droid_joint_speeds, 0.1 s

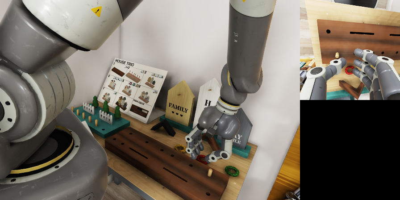R joints 40 37 34 116 -27 43 -113, 518 -46 111, -4 18 -98, -24 95 18, 19, tips 0 -22 176, 30 19 178, 0 20 178, -30 19 178. Torso joints 801. Base. Camera 41 -315 492, 60 71 -38, 78 -62 8

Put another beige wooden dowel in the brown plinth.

[-0.25, -0.13, 0.13, 0.31, 0.17, -0.27, 0.42, 0.88, 0.000, 0.000, 0.000, 0.000, 0.000, 0.000, 0.000, 0.000, 0.000, 0.000, 0.000, 0.000, 0.000, 0.000, 0.000, 0.00]
